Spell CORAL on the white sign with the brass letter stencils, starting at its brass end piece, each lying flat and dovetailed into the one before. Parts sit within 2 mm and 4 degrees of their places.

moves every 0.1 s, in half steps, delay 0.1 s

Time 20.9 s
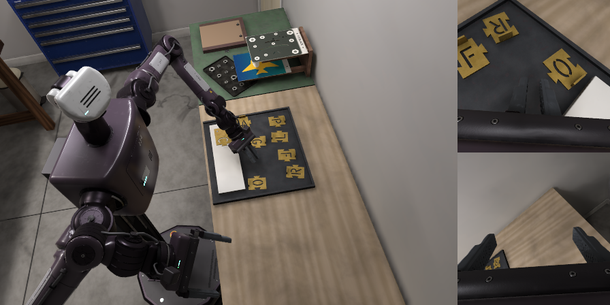C555 R475692303579561504472542414110e368684261 L496807447549571449428500431016e418707516

L475502461502558501500
L472504462502558501500
L469504462500558500500
L469506462500554500500
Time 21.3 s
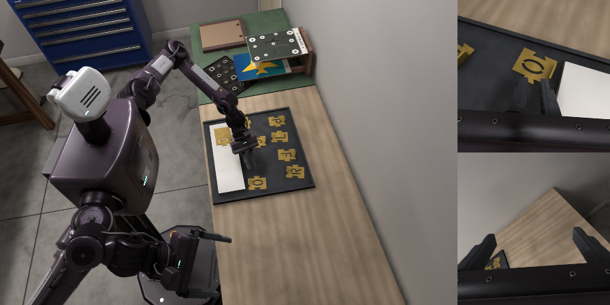C555 R475692303579561504472542414110e368684261 L491808438522572434405500469016e423711513

L477514468502538501500
L487518474502520501500
L494514485500508500500
hold
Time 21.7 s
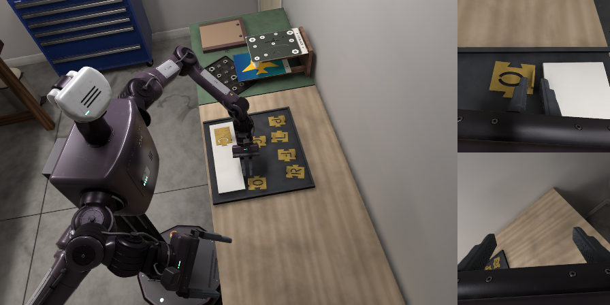C555 R475692303579561504472542414110e368684261 L487811431501572430400500498016e431716509

L499500502500500500500
hold
L498500499
L503510487
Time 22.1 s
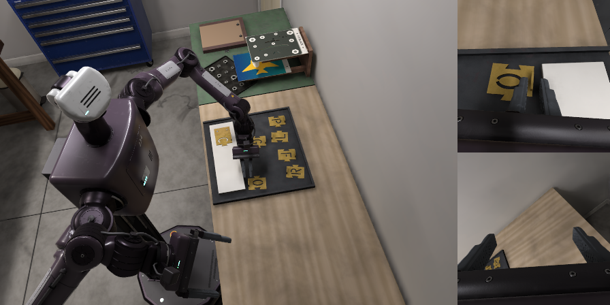C555 R475692303579561504472542414110e367684261 L487812431500572430400500500016e432716508

L510522475
L507528475
L501526486
L498516496
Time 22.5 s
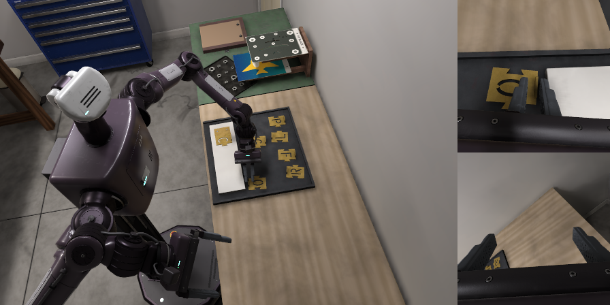C555 R475692303579561504472542414110e368684261 L488816427500572430400500500016e435720506

hold
hold
L497498500500500500484
hold
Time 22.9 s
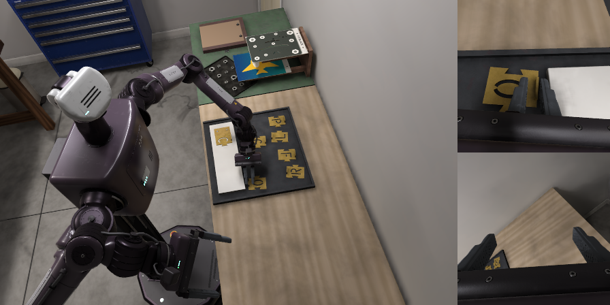C555 R475692303579561504472542414110e367684261 L488818426500572430400500500016e435721505

hold
L499498502
hold
hold
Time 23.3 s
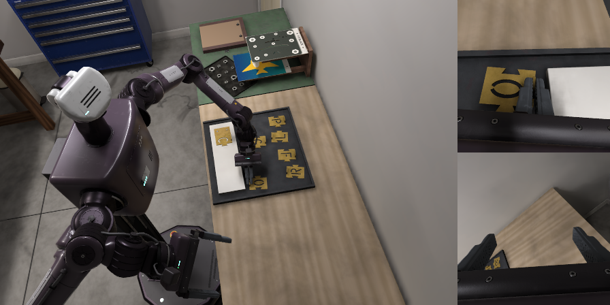C555 R475692303579561504472542414110e368684261 L488818426500572430400500500003e435721505

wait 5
L499496502
hold
hold
hold
L500472500500496500500
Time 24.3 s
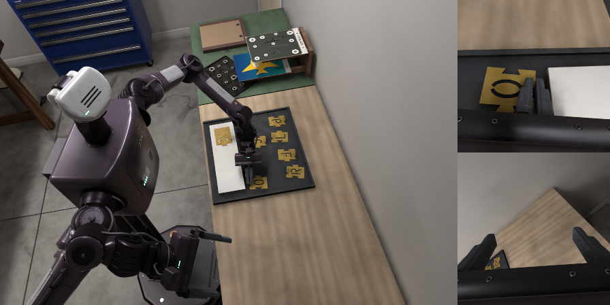C555 R475692303579561504472542414110e367684261 L488818426500572430400500500003e435721505

L506446502500488500500
L518448507501470498500
L524462512500452497500
L525472520498444499500
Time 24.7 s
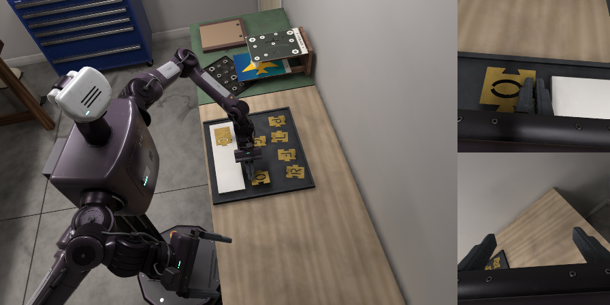C555 R475692303579561504472542414110e367684261 L491809427512573432401500483003e431717508

L523480526498444499500
L520488529500444497500
L517492530501444498500
L513494531501444498500
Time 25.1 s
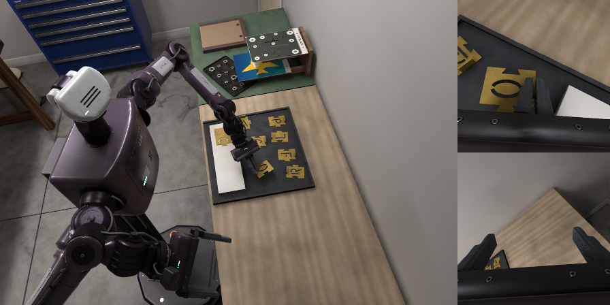C555 R475692303579561504472542414110e368684261 L497806433540572443418500443003e423712513

L509496533501444498500
L508498535501444498500
L505498535501442498500
L501500534501442498500
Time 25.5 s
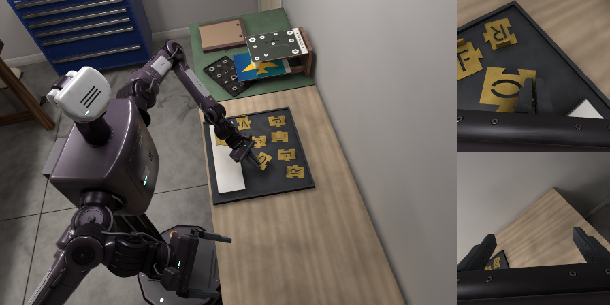C555 R475692303579561504472542414110e368684261 L499805440560572466450501414003e419711514

L496500533501444498500
L495498535501444498500
L492498535501444498500
L489498535501444498500e512526489
